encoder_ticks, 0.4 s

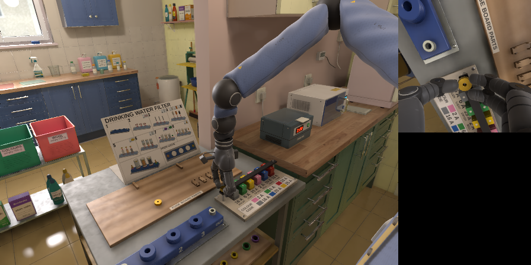R joints 120 31 -130 123 -58 9 -163, 633 -158 52, 0 0 -100, 93 -37 0, 18, tips 0 -23 159, 15 17 160, -15 17 160. Torso joints 676. Base. Camera 107 310 596, 75 -52 -41, -59 -81 -4
3413,2404,566,3447,1393,2154,193,18,0,-23,159,15,17,160,-15,17,160,676,0,0,2048

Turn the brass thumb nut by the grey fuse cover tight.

3388,2421,603,3444,1358,2146,495,14,0,-22,159,15,17,160,-15,12,160,677,0,0,2048
